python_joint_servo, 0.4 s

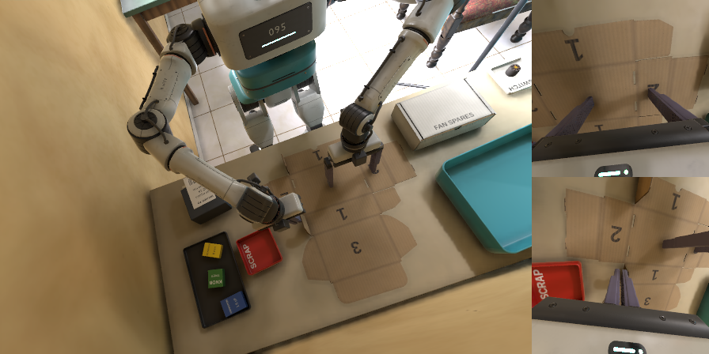R joints 100 31 -108 70 -64 72 -142, 576 -149 58, 2 28 -96, 7 96 28, 5. L joints 113 15 -126 93 103 -57 67, 507 66 16, 17 -1 -98, 5 100 0, 128. Torso joints 294. Base. Camera 753 -166 846, -39 -2 -92, 35 92 -17
right.servo_j([1.754, 0.538, -1.878, 1.218, -1.121, 1.249, -2.477])
right.gripper.move(0.005)
left.servo_j([1.968, 0.254, -2.191, 1.618, 1.802, -1.003, 1.173])
left.gripper.move(0.128)
torso.move(0.294)
base.move(0.000, 0.000, 0.000)

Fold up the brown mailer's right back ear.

right.servo_j([1.754, 0.225, -1.951, 1.030, -1.204, 1.354, -2.333])
right.gripper.move(0.007)
left.servo_j([1.945, 0.243, -2.206, 1.607, 1.786, -0.982, 1.189])
torso.move(0.293)
base.move(0.000, 0.000, -0.001)
